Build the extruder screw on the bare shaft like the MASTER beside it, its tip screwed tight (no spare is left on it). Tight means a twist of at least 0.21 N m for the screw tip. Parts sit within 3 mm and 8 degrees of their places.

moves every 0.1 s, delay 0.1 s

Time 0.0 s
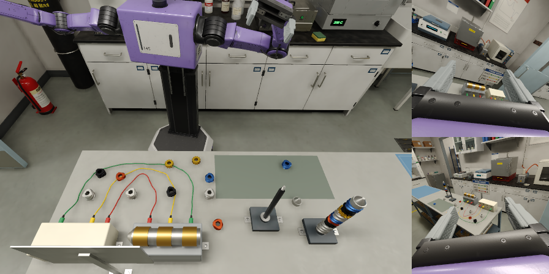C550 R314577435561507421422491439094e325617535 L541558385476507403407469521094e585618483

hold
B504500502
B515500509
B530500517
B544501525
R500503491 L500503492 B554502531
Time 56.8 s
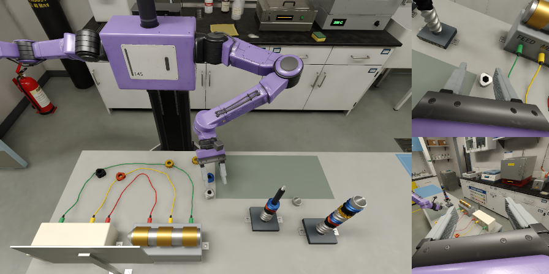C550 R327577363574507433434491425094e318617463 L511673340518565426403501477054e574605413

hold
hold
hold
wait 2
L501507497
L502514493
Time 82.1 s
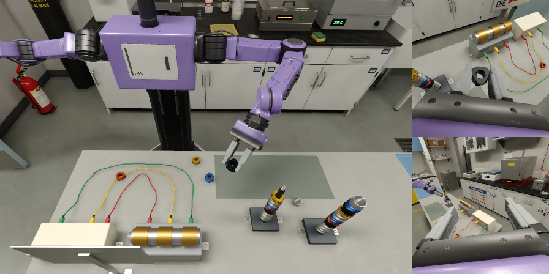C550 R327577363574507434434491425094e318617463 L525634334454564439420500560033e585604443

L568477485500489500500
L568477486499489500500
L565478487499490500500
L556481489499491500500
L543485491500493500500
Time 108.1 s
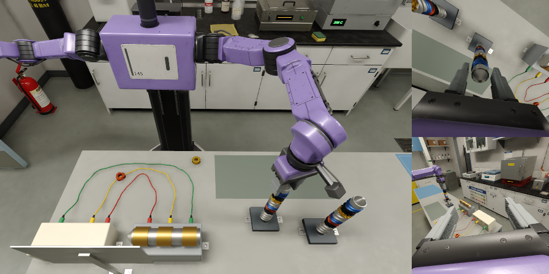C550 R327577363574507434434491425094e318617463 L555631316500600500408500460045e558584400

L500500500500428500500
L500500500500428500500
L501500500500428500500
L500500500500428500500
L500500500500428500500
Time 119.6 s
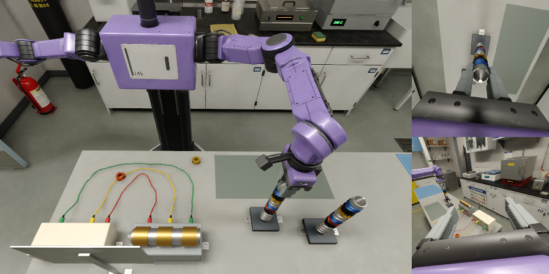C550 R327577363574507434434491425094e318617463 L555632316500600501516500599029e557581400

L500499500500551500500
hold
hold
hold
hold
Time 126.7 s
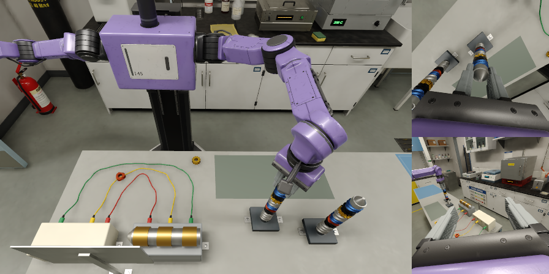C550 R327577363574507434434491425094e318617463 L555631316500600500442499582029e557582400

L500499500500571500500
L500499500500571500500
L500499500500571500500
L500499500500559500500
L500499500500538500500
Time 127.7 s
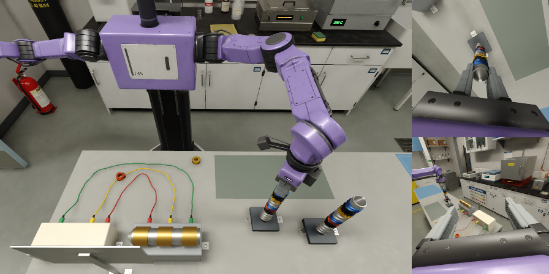C550 R327577363574507434434491425094e318617463 L555632316500600501565499576029e557581400

L500499500500500500516
hold
hold
hold
L500500501500496500500
L500500501500478500500
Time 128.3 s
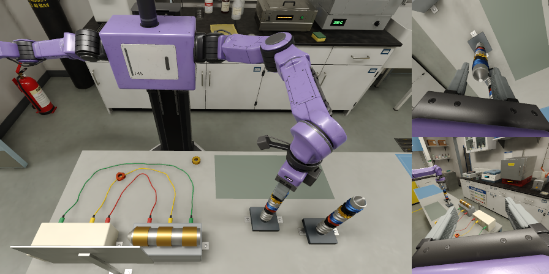C550 R327577363574507434434491425094e318617463 L555631316500600500565499576045e556581400

L500500500500457500500
L500500500500440500500
L500500500500432500500
L500500500500429500500
L500500500500429500500e502504500
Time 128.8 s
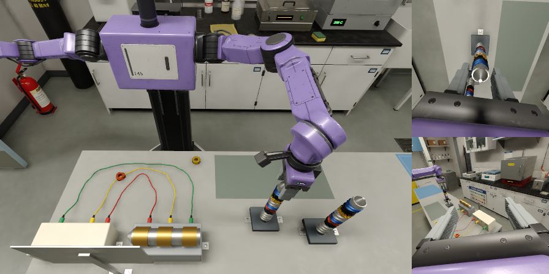C550 R327577363574507434434491425094e318617463 L555631316500600501505499600045e557581400

L500500500500429500500
L500500500499429500500
L500499500499428500500
L500500500500428500500
L500500500500428500500
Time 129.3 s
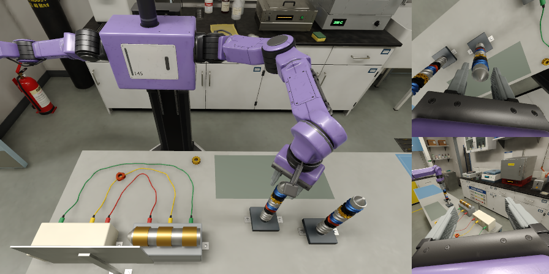C550 R327577363574507434434491425094e318617463 L555631316500600500420500559045e558582400

L500500500500428500500
L500500500500429500500
L500500500500429500500
L500500500500429500500
L500500500500428500500
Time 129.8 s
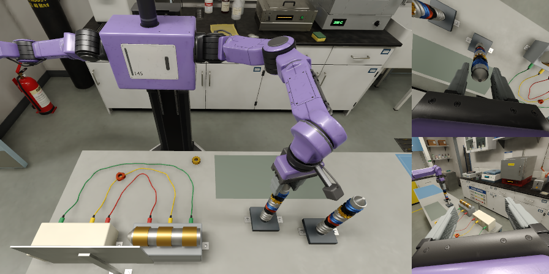C550 R327577363574507434434491425094e318617463 L555631316500600500406500466045e558583400

L501500500500428500500e503507501
L500500500500428500500
L500500501500428500500
L500499500500428500500
L500500500500429500500
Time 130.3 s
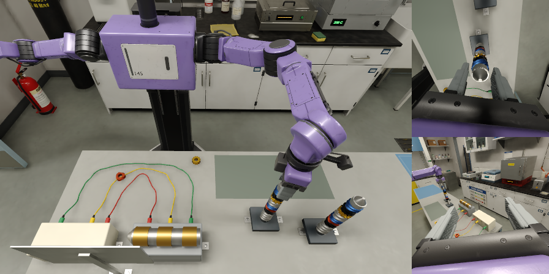C550 R327577363574507434434491425094e318617463 L555631316500600500478500402045e559585400

L501500500500429500500
L500500500500429500500
L500500501500428500500
L500500501500428500500
L500500501500428500500
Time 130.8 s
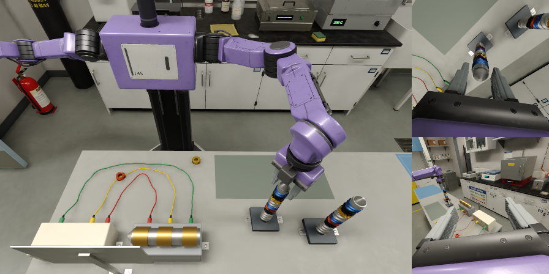C550 R327577363574507434434491425094e318617463 L555631316500600500569499428045e559586400

L501500500500429500500
L500500500500432500500
L500500500500450500500
hold
hold
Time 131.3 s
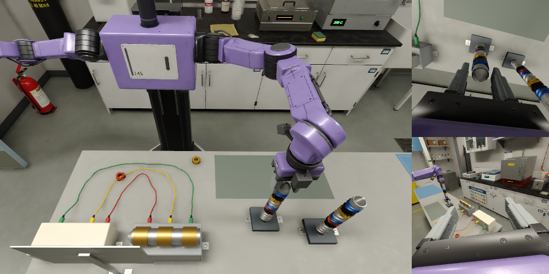C550 R327577363574507434434491425094e318617463 L555631316501600500600499508045e559588399

L500500500500497500460
L500500500500499500460
L500500500500500500460
L500500500500500500490
L500500500500504500490
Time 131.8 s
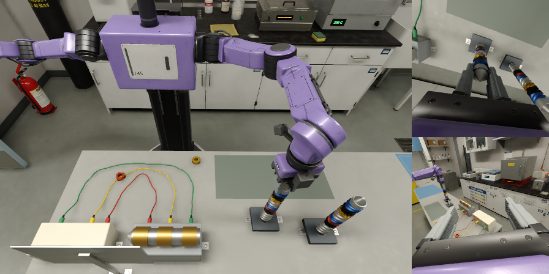C550 R327577363574507434434491425094e318617463 L555631316501600500599499513029e559588399

L500500500500523500490
L500500500500545500500
L500500500500563500500
L500500500500571500500
L500500500500573500500
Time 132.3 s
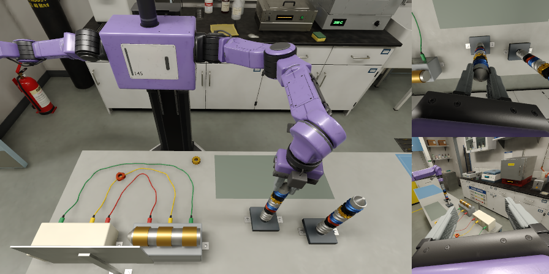C550 R327577363574507434434491425094e318617463 L555631316501600500594499466029e559587399

L500500500500574500500
L500500500500574500500
L500500500500574500500
L500500500500575500500
L500500500500575500500
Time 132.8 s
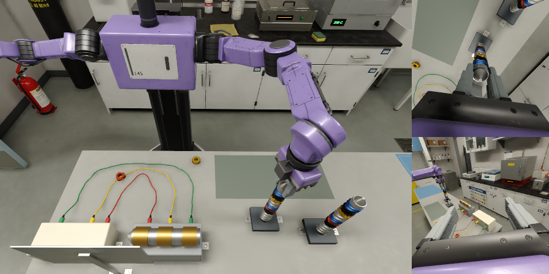C550 R327577363574507434434491425094e318617463 L555631316500600499520499402029e559585400

L500500500500575500500
L500500500500574500500
L500500500500574500500
L500499500500574500500
L500499500500575499500
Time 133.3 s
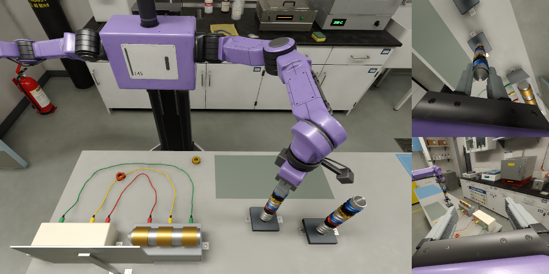C550 R327577363574507434434491425094e318617463 L555631316500600500426499432029e559584400

L500499500500575499500
L500499500500575499500
L500499500500575500500
L500499500500575500500
L500499500500575500500
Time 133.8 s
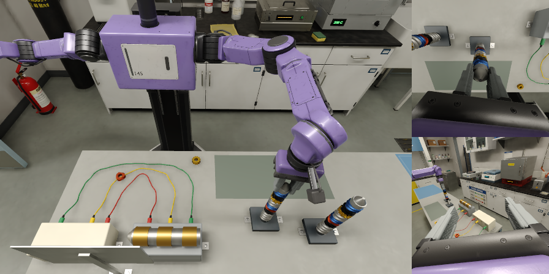C550 R327577363574507434434491425094e318617463 L555631316499600500404500529029e558583400

L500499500500575499500
L500499500500571499500
L500499500500552500500
L500499500500530500500
hold
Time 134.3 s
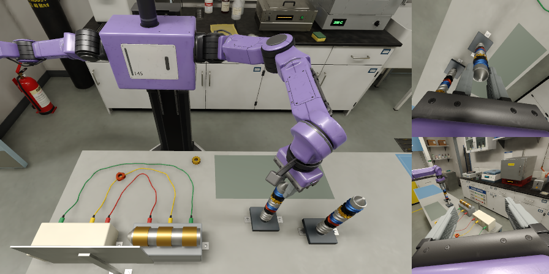C550 R327577363574507434434491425094e318617463 L555631316500600500463500593029e557582400

hold
hold
hold
L500499500500502500520
hold
hold
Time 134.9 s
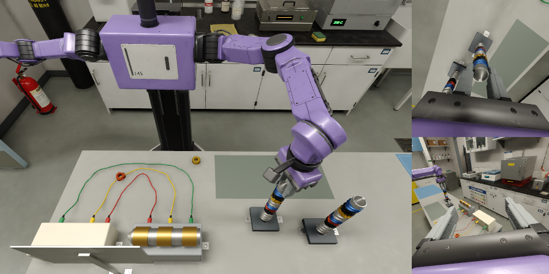C550 R327577363574507434434491425094e318617463 L555631316500600500468500595031e557581400

hold
L500495501
L500485501
L500473504499500500500
L499464509497500499500
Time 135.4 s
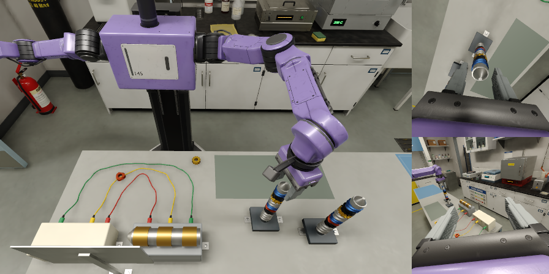C550 R327577363574507434434491425094e318617463 L555630316500600500470500595050e557581400

L497464520494500498500
L495473535489500498500e541494545
L492482548485500497500e554507559
L490488558482500497500
L488489562480500497500
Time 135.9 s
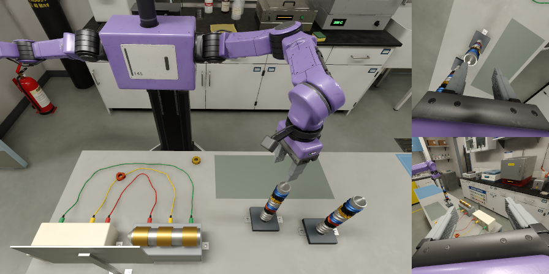C550 R327577363574507434434491425094e318617463 L553618325503600490470510595050e566577412

L487490564480500497500
L487490561481500497500
L489492552484500498500
L492495538488500498500
L496497523
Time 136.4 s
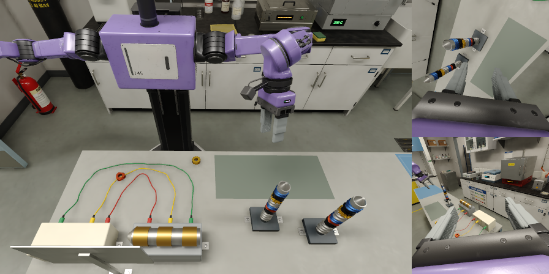C550 R327577363574507434434491425094e318616463 L548614349507593464471537589050e583591438

hold
L499500503
hold
hold
hold
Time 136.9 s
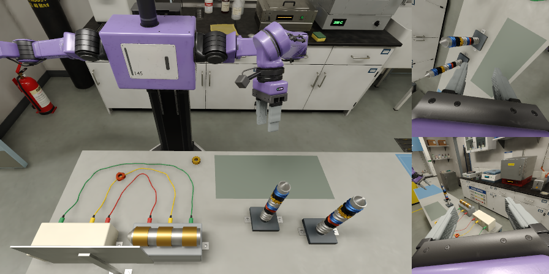C550 R327577363574507434434491425094e318617464 L547613355509591459472542586050e584596442

hold
hold
hold
hold
hold
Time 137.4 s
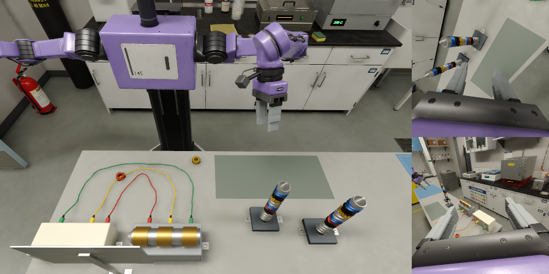C550 R327577363574507434434491425094e318617464 L547613355509591459472542586050e584596442

hold
hold
hold
hold
hold
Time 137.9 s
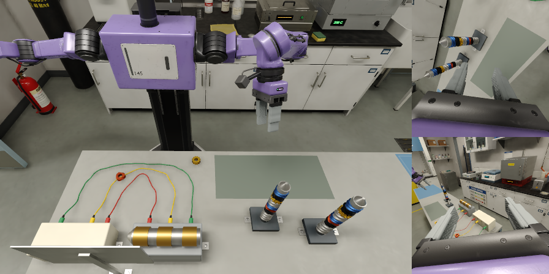C550 R327577363574507434434491425094e318617464 L547613355509591459472542586050e584596442

done
